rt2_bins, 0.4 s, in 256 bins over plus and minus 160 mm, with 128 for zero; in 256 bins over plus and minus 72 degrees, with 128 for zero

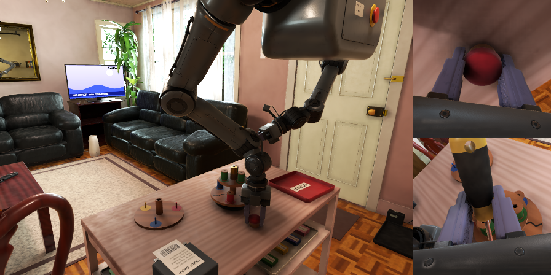R 283 -102 1047, 52 71 -47, 74 -66 -17, 27. L 152 10 823, -1 2 -100, -85 -52 0, 40. Base. Camera -292 661 1330, 70 -66 -27, -69 -73 1

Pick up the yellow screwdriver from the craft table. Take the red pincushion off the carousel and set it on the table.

0 146 154 163 148 94 145 209 128 128 125 128 128 128 97 128 128 128
